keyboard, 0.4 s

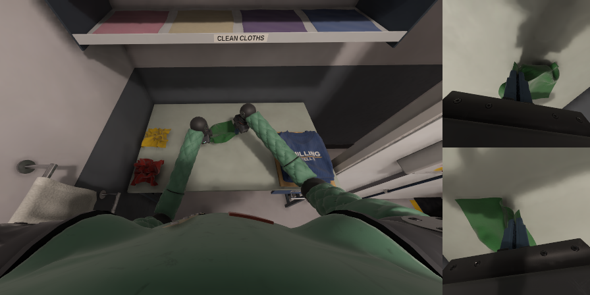R 102 789 608, -21 97 8, 41 17 -90, 3. L -84 780 540, 15 96 24, -11 -23 97, 3. Base. Head 0 58. Camera 1664, 0 85 52, 100 0 0

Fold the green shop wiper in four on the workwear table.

R> d7 r57 s32 i6 e7 j2 z3 L> d2 r52 s12 i5 e1 j1 x3
